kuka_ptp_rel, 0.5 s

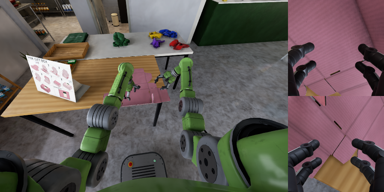R joints 16 24 52 26 80 -125 -11, 643 -208 883, 14 55 -82, 65 58 50, 55, tips 18 -36 147, 18 35 147, -18 35 147, -18 -35 146. L joints -17 18 75 3 38 -117 25, 592 43 856, 3 1 -100, -85 52 -2, 75, tips 18 46 147, 18 -46 147, -18 -45 146, -18 45 147. Torso joints 638. Base. Camera 108 -10 1476, 59 -7 -81, -12 -99 0

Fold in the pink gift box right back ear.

R: PTP_REL {A1 0.49, A2 3.00, A3 -5.92, A4 4.02, A5 0.72, A6 3.19, A7 -17.13}
R: GRIP(55.4)
L: PTP_REL {A1 0.56, A2 -2.68, A3 4.34, A4 -1.94, A5 1.32, A6 -0.95, A7 19.38}
L: GRIP(75.8)
